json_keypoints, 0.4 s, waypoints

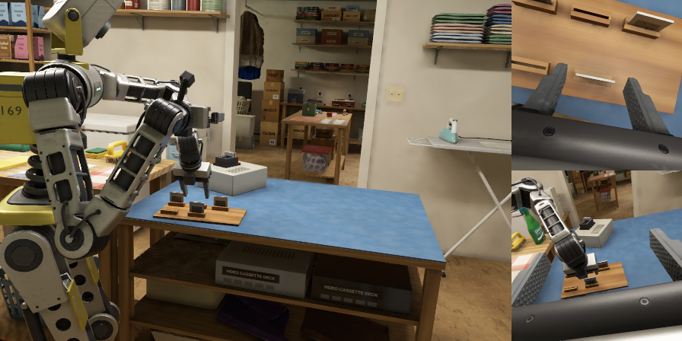R 356 -119 1161, 39 92 -7, 92 -39 1, 110. L 385 199 871, 18 45 -88, 93 -36 1, 63. Base. Camera 262 -1207 1280, 22 95 -22, 98 -21 5
{"right": {"points": [308.5, -228.6, 1169.5, 296.0, -93.0, 1160.4, 415.5, -144.2, 1162.0]}, "left": {"points": [363.6, 145.1, 975.8, 424.0, 183.6, 870.9, 346.5, 214.0, 870.4]}, "base": [0.0, 0.0, 0.000]}

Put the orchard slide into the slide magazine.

{"right": {"points": [308.4, -228.5, 1169.6, 295.9, -92.9, 1160.4, 415.4, -144.0, 1162.0]}, "left": {"points": [364.9, 145.6, 942.6, 424.7, 183.9, 837.3, 347.2, 214.2, 837.2]}}
